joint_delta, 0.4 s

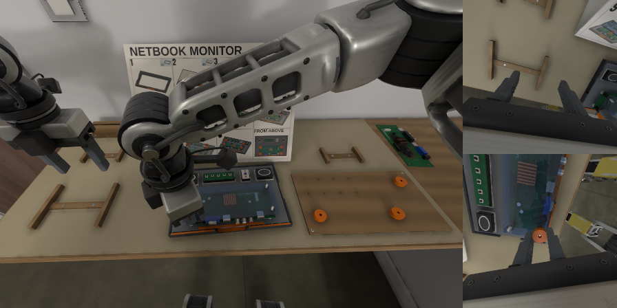R joints 106 -7 -103 103 -78 72 -16, 274 102 919, 0 0 -100, -85 -53 0, 25. L joints 127 79 -122 124 -82 89 52, 338 325 964, 0 0 -100, 15 -99 0, 70. Torso joints 383. Base. Head 4 47. Camera 119 5 1256, 68 5 -73, 7 -100 0

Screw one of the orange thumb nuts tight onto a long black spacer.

R537487466500532454958475 L502499501498503502499500 T498 B500500500
